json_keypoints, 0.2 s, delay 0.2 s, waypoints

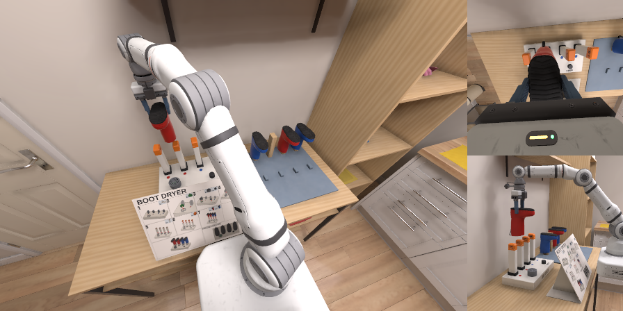R 640 251 436, 0 -1 -100, 0 -100 1, 62. Base. Head -17 47. Camera 0 127 792, 65 -20 -73, -29 -96 0
{"arm": {"points": [640.1, 252.1, 556.3, 640.2, 292.3, 436.0, 640.3, 210.5, 436.5]}, "base": [0.0, 0.0, 0.000], "head": [-0.297, 0.821]}

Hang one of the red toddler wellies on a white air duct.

{"arm": {"points": [641.2, 327.6, 535.1, 642.2, 363.7, 415.0, 641.9, 290.9, 415.2]}, "base": [-0.7, 0.0, 0.000]}
